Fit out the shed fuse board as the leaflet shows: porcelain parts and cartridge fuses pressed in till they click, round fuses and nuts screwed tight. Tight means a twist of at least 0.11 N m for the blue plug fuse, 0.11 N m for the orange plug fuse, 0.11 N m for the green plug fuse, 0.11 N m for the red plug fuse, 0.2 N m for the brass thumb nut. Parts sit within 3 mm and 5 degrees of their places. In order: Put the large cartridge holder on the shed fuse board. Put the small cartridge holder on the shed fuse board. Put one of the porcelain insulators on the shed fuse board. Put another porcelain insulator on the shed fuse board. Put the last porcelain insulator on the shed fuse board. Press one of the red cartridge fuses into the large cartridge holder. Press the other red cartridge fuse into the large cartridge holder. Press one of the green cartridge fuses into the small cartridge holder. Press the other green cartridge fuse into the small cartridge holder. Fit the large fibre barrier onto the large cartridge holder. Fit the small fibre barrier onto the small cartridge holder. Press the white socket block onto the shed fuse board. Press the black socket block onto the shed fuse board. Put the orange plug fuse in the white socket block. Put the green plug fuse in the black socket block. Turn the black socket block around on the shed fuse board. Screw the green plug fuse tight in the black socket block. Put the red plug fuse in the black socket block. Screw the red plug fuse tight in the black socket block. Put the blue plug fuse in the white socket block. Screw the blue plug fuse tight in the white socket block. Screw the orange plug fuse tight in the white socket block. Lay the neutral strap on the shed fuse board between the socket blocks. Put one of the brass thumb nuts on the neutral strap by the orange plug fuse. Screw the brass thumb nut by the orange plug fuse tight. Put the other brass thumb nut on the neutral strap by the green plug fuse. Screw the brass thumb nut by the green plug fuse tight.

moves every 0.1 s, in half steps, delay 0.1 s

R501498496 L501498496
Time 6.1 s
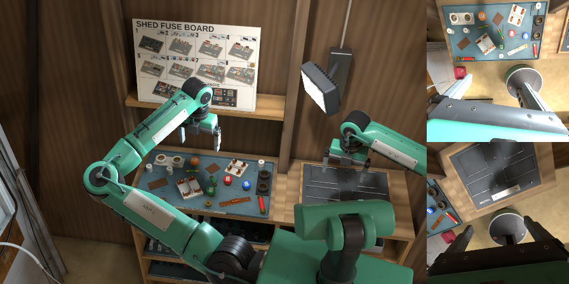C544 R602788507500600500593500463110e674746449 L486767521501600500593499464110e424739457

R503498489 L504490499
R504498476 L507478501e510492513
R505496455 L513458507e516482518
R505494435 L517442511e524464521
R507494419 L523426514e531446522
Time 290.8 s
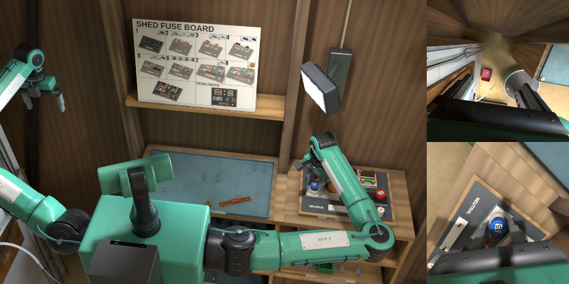C544 R589832534500600500430499572042e614793445 L350764566501600500599499486110e309745491

R501498499500378500500
R501498499500376500500e500496503
R500498497500378500500
R499498499500378500500
R499498499500378500500
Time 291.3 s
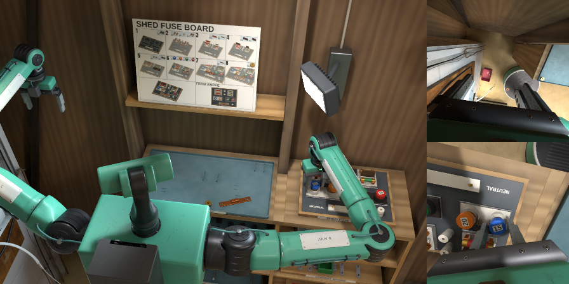C544 R589832534500600500405500469042e614792445 L350764566501600500599499486110e309745491

R499498499501378501500
R500498497501378501500
R500498497500378500500
R500498497500378500500e500494506
R499500499500378500500
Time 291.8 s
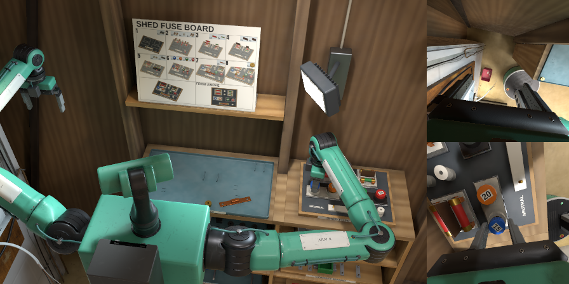C544 R589832534499600501485500401042e614793445 L350764566501600500599499486110e309745491

R501498499500378500500
R500498497500378500500
R499498499500378500500
R499498499500378500500
R500498500500376500500
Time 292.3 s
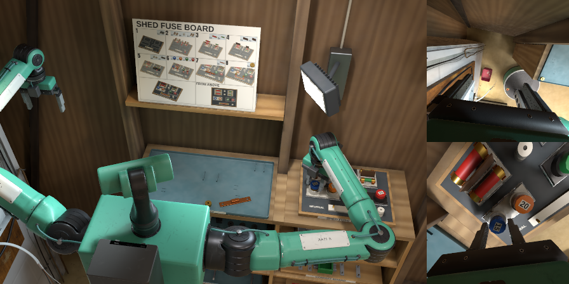C544 R589832534499600501582501442042e614792445 L350764566501600500599499486110e309745491

R501498499500386500500
R500500497500426500500
hold
R499498499501496499500
hold
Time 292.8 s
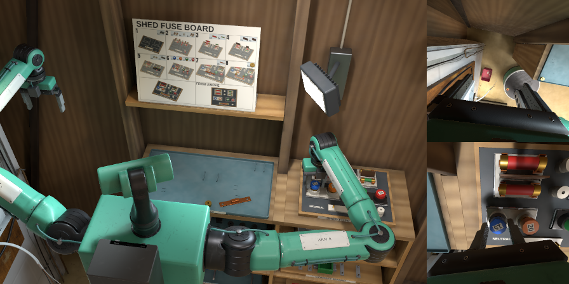C544 R589832534499600500600501504042e614793445 L350764566501600500599499486110e309745491

R499498499500500500500
R500498497
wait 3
R499498499500500500460
R499498499500500500460
R499498499500500500465
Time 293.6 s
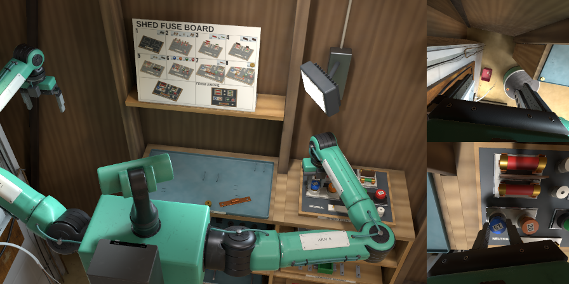C544 R589832534499600500600501504034e614793445 L350764566501600500599499486110e309745491

hold
R499498499500526500500
R497498500500574500500
R497500500500608500500e500496506
R497500500500620500500
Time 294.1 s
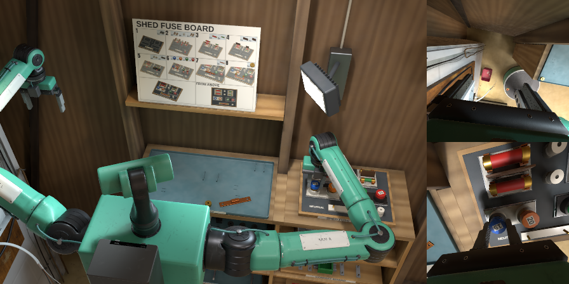C544 R589832534499600500596501471033e614793445 L350764566501600500599499486110e309745491

R499500501500622500500
R499500501500624500500
R499500501501622499500
R500500503500622500500
R500500503500622500500
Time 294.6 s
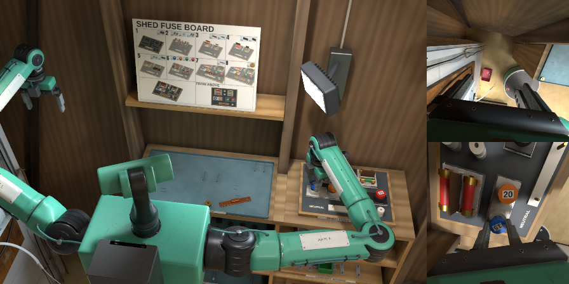C544 R589833535499600500517501401033e614793445 L350764566501600500599499486110e309745491

R500500503500622500500e500496506
R501500501500622500500
R501500501500622500500
R501500501500624500500
R503500500500624500500
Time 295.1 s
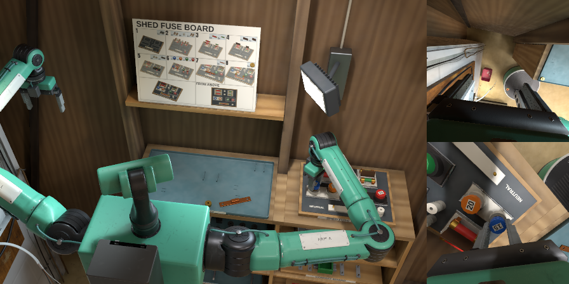C544 R589833535499600501419500441033e614792446 L350764566501600500599499486110e309745491

R503500500500622500500
R503500500500622500500
R504500499500622500500
R503500497500622500500e500496503
R503500497500622500500
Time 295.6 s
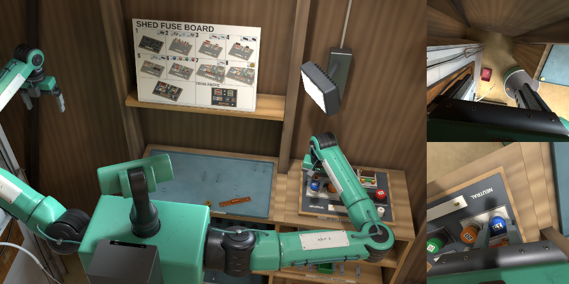C544 R590833535499600501411499545033e614793446 L350764566501600500599499486110e309745491

R503500497500622500500
R501500496500622500500
R501500496500624500500
R500500497500622500500
R499500496500622500500
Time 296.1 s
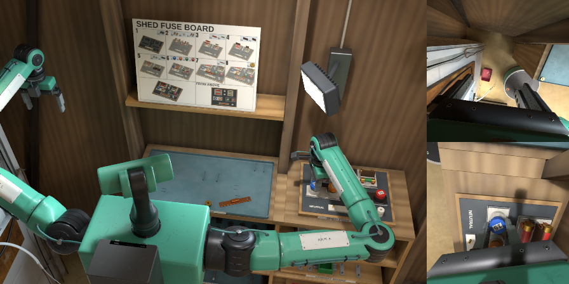C544 R590833535499600501501499600033e614793445 L350764566501600500599499486110e309745491

R499500496500622500500e500496503
R497500497500622500500
R497500497500596500500
R497500497500548500500
R499500499500514500500
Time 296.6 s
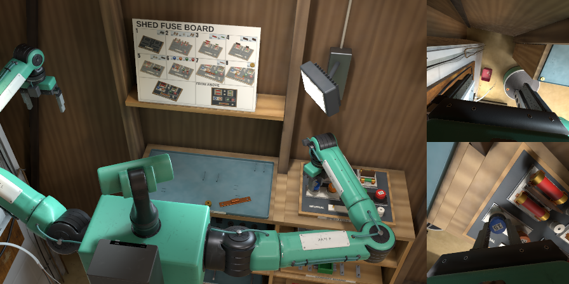C544 R590833534499600501583500556033e614792445 L350764566501600500599499486110e309745491

hold
hold
R497500500500500500510
R497500500500492500509
R497500500500450500500
R497500500500404500500
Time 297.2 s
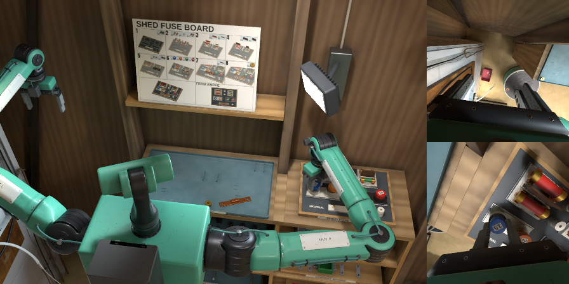C544 R590833534500600500582500558033e614793445 L350764566501600500599499486110e309745491

R497500500500380500500
R499498499500378500500
R499496499500378500500
R499498499500378500500e500494506
R500498500501378501500
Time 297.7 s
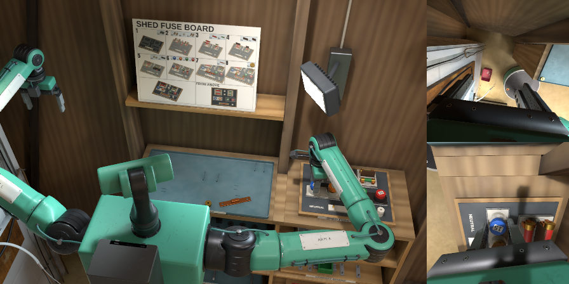C544 R589833535500600500489500599042e614793446 L350764566501600500599499486110e309745491

R501498499501378501500
R500498497500378500500
R500498497501378499500
R499498499500378500500
R500498497500378500500
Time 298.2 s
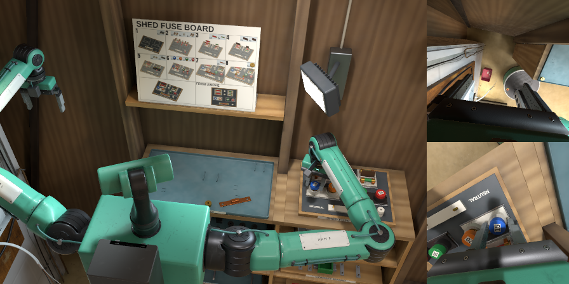C544 R589833535499600501406499535042e614793445 L350764566501600500599499486110e309745491

R499498499500378500500
R500498497500376500500
R499498499500376500500e500496503
R500500500500378500500
R500498500500378500500
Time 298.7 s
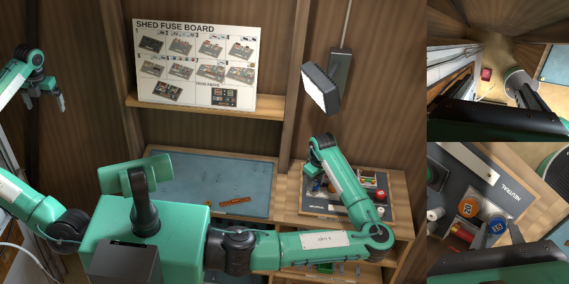C544 R589833535500600500427500431042e614793445 L350764566501600500599499486110e309745491

R500500497500378500500
R500498497500378500500
R500498497500378500500
R499498499500378500500
R499498499500378500500
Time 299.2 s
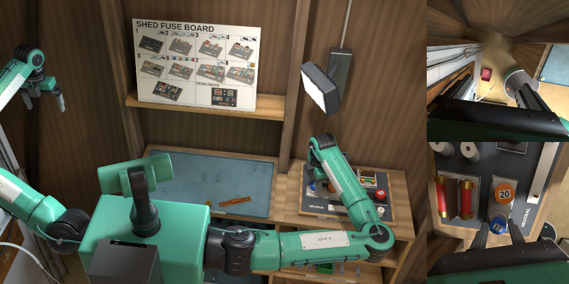C544 R589833535500600501529501404042e614793445 L350764566501600500599499486110e309745491

R499498499500378500500e500494506
R500498497500378500500
R501498499500376500500
R500498497500386500500
R499498499500426500500
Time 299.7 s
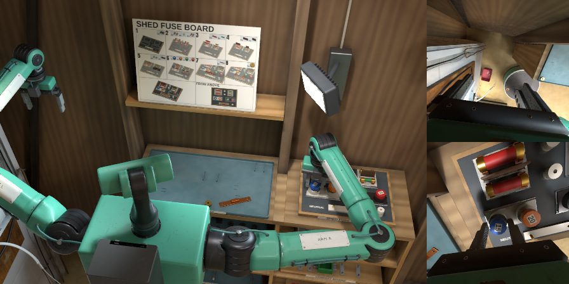C544 R589833535499600501598501483042e614792445 L350764566501600500599499486110e309745491

hold
hold
hold
R501498499500500500460
R500498497500500500460
R500498497500500500462
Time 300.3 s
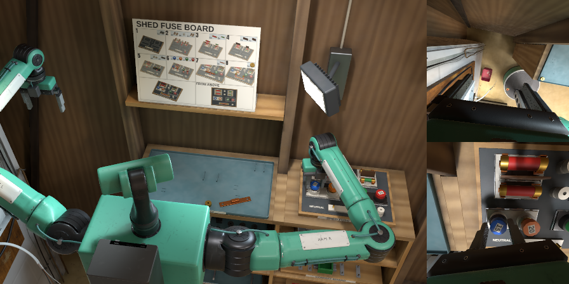C544 R589833535499600501600501505038e614793445 L350764566501600500599499486110e309745491

hold
R499498499500526500500
R499500499500574500500
R499500499500608500500
R499500499500620500500
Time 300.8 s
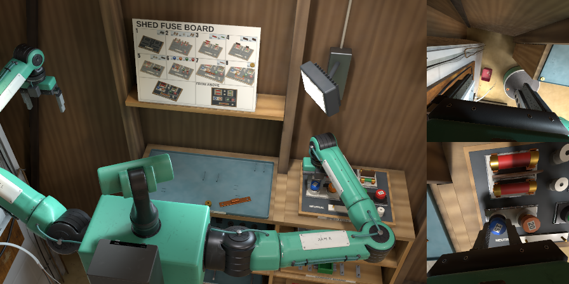C544 R589833535499600501598501481033e614793445 L350764566501600500599499486110e309745491

R499500501500622500500
R499500501500624500500e500496506
R500500500500622500500
R500500500500622500500
R501500501500622500500
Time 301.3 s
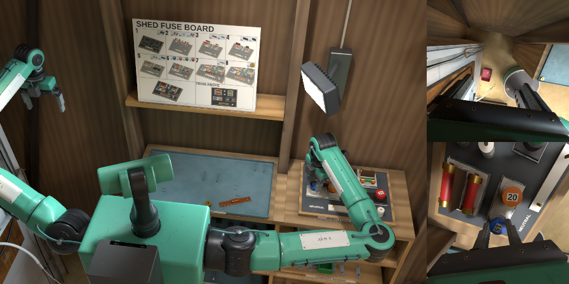C544 R590833535499600501528501404033e614792445 L350764566501600500599499486110e309745491

R501500501500622500500
R501500501500624500500
R501500501500624500500
R503500500500622500500
R503500500500622500500e500498503
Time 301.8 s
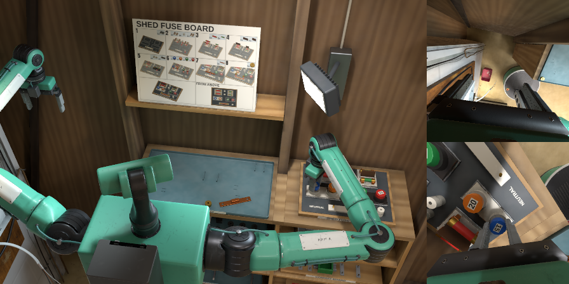C544 R590834535500600500426500432033e614793445 L350764566501600500599499486110e309745491

R503500500500622500500
R503500500500622500500
R503500500500624500500
R503500500500624500500
R501500499501624499500
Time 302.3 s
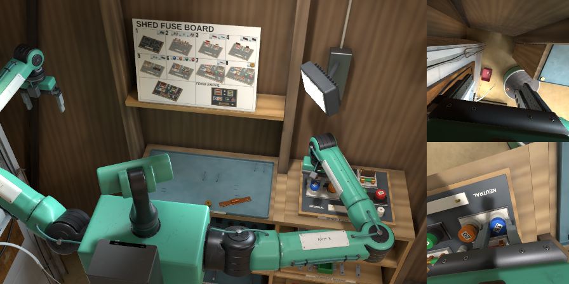C544 R589834535499600500406499535033e614793445 L350764566501600500599499486110e309745491

R503500497501622499500e501492499
R503500497501622499500
R503500497500622500500
R500500497500624500500
R500500497500622500500
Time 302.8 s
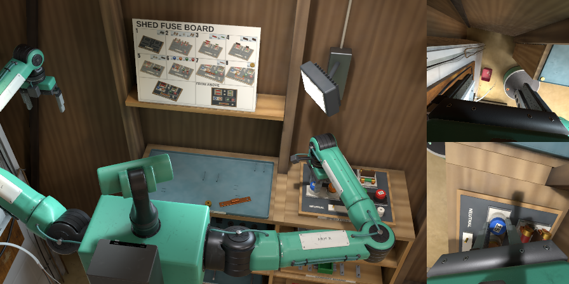C544 R589834535499600500490500599033e614792445 L350764566501600500599499486110e309745491

R500500497500622500500
R500500497500622500500
R500500497500598500500
R500500497500550500500
hold
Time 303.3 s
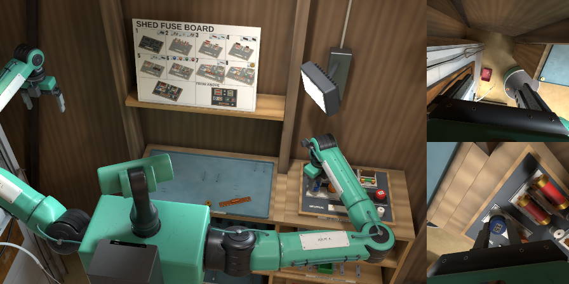C544 R589834535499600501581500559033e614793445 L350764566501600500599499486110e309745491

hold
hold
R500500497500498500510
R500500497500498500509
hold
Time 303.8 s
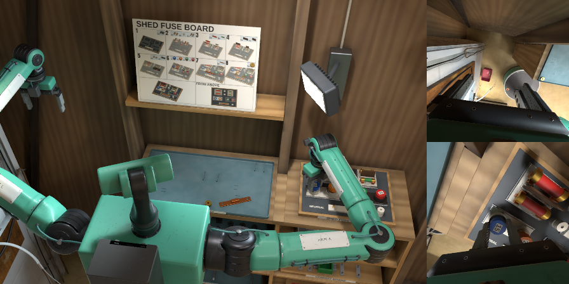C544 R589834535499600501584500554042e614793445 L350764566501600500599499486110e309745491

R499498499
R499498499500474500500
R499498499500426500500
R499498499500392500500
R500498497501380499500e500494503
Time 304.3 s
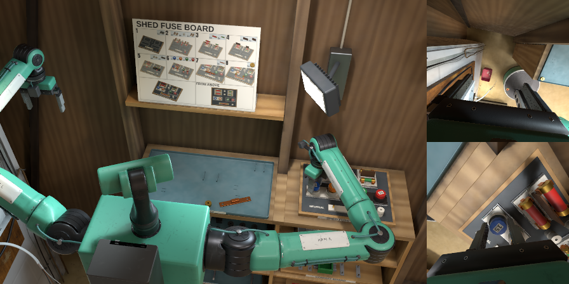C544 R589834535499600500561500579042e614793445 L350764566501600500599499486110e309745491

R500498497501378499500
R501496499500378500500
R499498499500378500500
R499500499500378500500
R500500497500378500500
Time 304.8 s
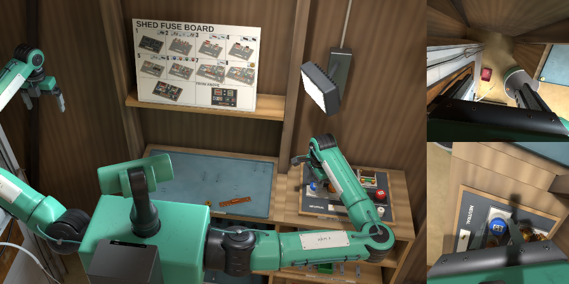C544 R589834535499600500457499590042e614793445 L350764566501600500599499486110e309745491

R501498499500378500500
R500498500500378500500
R499498499500378500500e500494506
R499498499501378501500
R500496497501378501500
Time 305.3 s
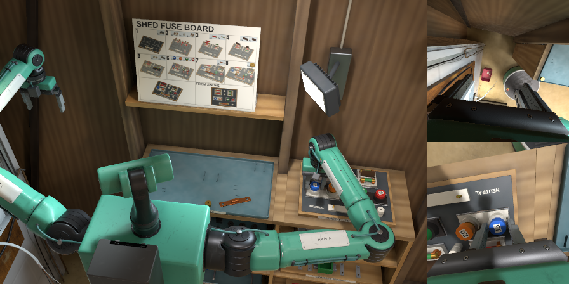C544 R589834535500600500400500502042e614793445 L350764566501600500599499486110e309745491

R500498497500378500500
R499498499501378499500
R499498499500376500500
R500500497500378500500
R500500497500378500500
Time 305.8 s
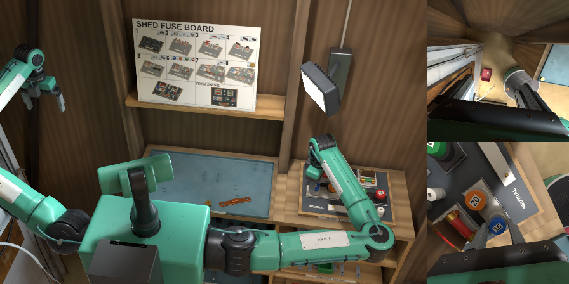C544 R589834535500600500454500411042e614793445 L350764566501600500599499486110e309745491

R500498497500378500500
R500496500500378500500e500498503
R500498500500378500500
R499498499500378500500
R500500497500378500500
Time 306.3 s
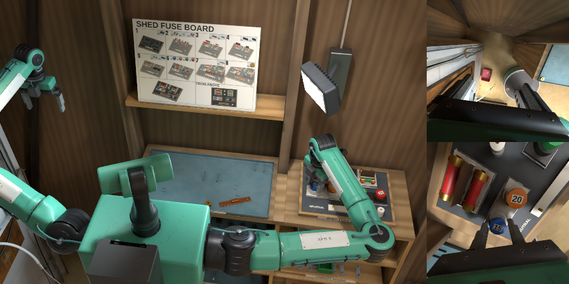C544 R589834535500600501558501419042e614793445 L350764566501600500599499486110e309745491

R499498499500376500500
R499498499500378500500
R499498499500404500500
R500498497500452500500e500496503
hold
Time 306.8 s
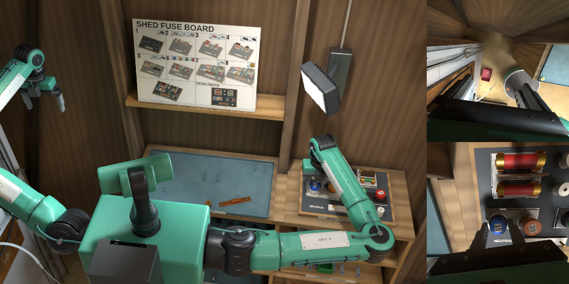C544 R589834535499600501600501503042e614793445 L350764566501600500599499486110e309745491

hold
hold
R500500500500500500460
R500500500500500500460
R499498499500500500466
hold
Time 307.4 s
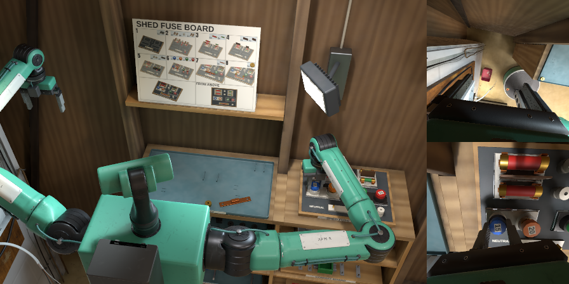C544 R589834535499600501600501504033e614793445 L350764566501600500599499486110e309745491

R499498499500526500500
R499498499500570500500
R499500499500604500500
R497500500500616500500
R497500500500618500500
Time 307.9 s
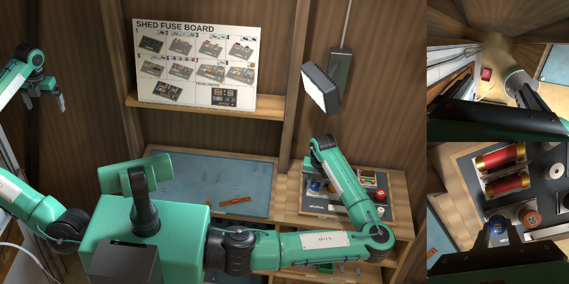C544 R589834535499600501593501462033e614793445 L350764566501600500599499486110e309745491

R499500501500618500500e500496506
R499498501500620500500
R499498501500620500500
R499498501500618500500
R500498500500618500500
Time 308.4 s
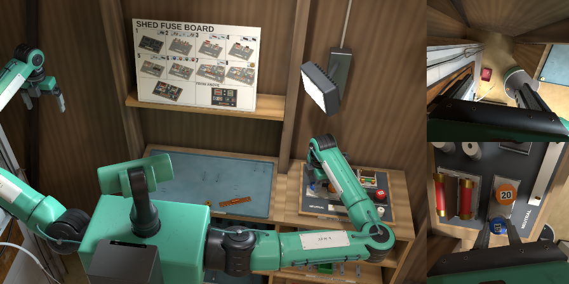C544 R589834535499600501511501401033e614793445 L350764566501600500599499486110e309745491

R500498500500618500500
R501498501500618500500
R501498501500618500500
R501498501500618500500
R501498501500618500500e500496506
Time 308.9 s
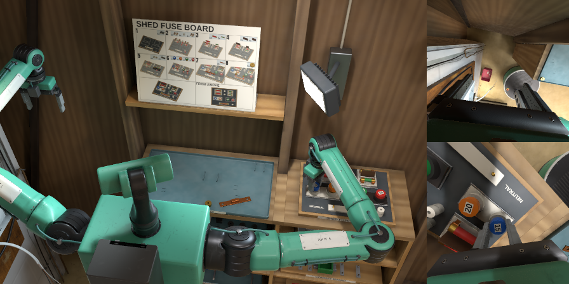C544 R589835535500600501418500443033e614793445 L350764566501600500599499486110e309745491

R501498501500618500500
R503498500501618501500
R501498499501618501500
R501498499500618500500
R501498499501620499500
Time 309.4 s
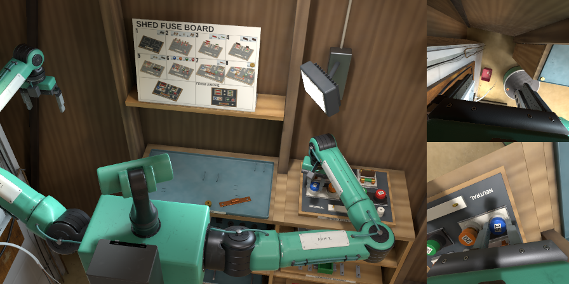C544 R589835535499600500410499544033e614793445 L350764566501600500599499486110e309745491

R501498499501620499500
R501498499500618500500
R501498499500606500500e501494499
R500498497501586499500
R500498497501560499500
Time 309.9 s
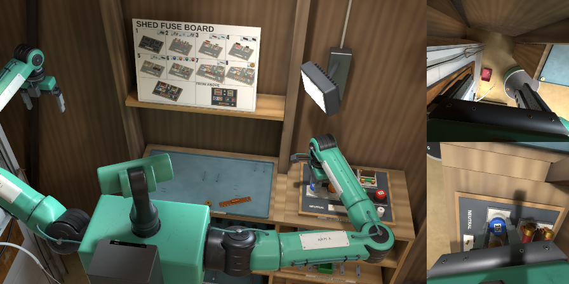C544 R590835535499600500493500600033e614793445 L350764566501600500599499486110e309745491

R500498497500540500500
R500498497500524500500
R500498497501512499500
hold
hold
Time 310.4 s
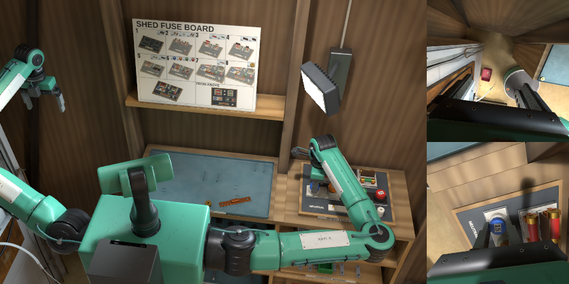C544 R590835535499600500526500597033e614793445 L350764566501600500599499486110e309745491

R500498497500500500510
R500498497500500500508
hold
hold
hold
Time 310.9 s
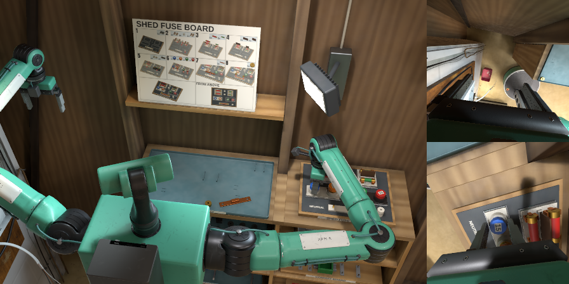C544 R590835535499600500526500596041e614793445 L350764566501600500599499486110e309745491

hold
R499496499
R499484499
R499470499501498499500
R500468497501486499500
R503474497500472500500
R508480497500460500500
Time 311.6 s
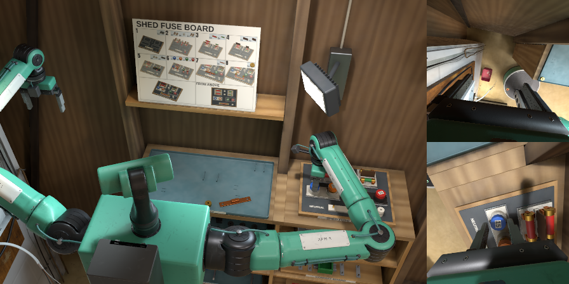C544 R589831534500600501522499597041e614792445 L350764566501600500599499486110e309745491

R513484499500452500500
R517488497500446500500
R518490496500446500500
R521492496500448500500
R523494494500448500503
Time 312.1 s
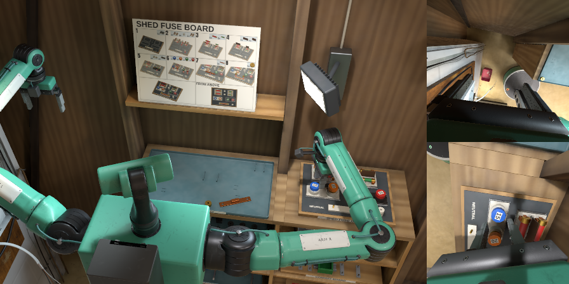C544 R593827534500600501479499598041e614791445 L350764566501600500599499486110e309745491

R523496494500450500500
R521498496500452500500
R518498496500460500500
R516500496500468500500
R513500496500476500500
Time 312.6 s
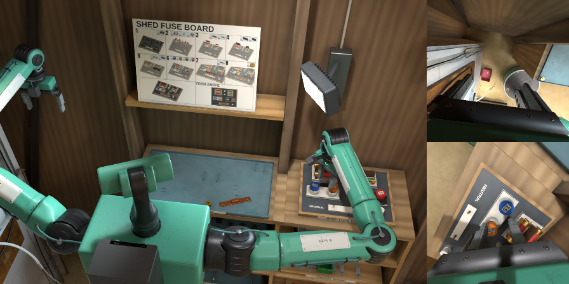C544 R599826533499600500440499580044e614791443 L350764566501600500599499486110e309745491

R511498497501482499503
R506498497501490499500
hold
hold
hold
